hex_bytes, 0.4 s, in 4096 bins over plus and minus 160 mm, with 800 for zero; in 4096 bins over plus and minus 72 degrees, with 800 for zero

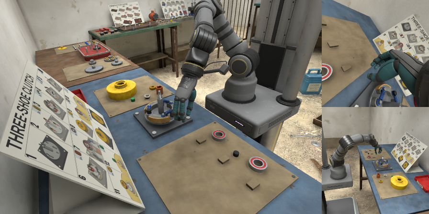R 45 325 452, -2 100 -2, -65 -3 -76, 22, tips 12 22 104, 20 57 106, 5 57 105. Base. Camera 405, -4 54 84, 100 8 0

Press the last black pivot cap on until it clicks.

C72807877818804558BAC800800800800800800800800800800800800
